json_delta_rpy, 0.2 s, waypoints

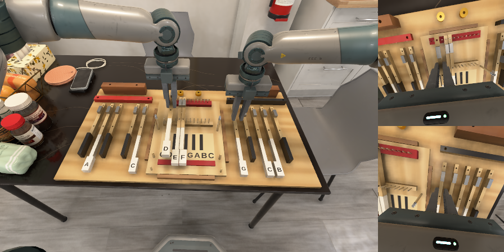R 580 -160 67, -1 0 -100, 1 -100 0, 16. L 600 82 106, -1 0 -100, 1 -100 0, 11. Base. Head 2 51. Camera 133 2 564, 62 2 -78, 4 -100 0

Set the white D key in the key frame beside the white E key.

{"right": {"position": {"x": -0.7, "y": 0.0, "z": -3.3}, "rotation": {"roll": -0.2, "pitch": 0.0, "yaw": 0.0}}, "left": {"position": {"x": 0.0, "y": -1.4, "z": -15.6}, "rotation": {"roll": -0.3, "pitch": -0.1, "yaw": 0.0}, "grip": 0.00}}
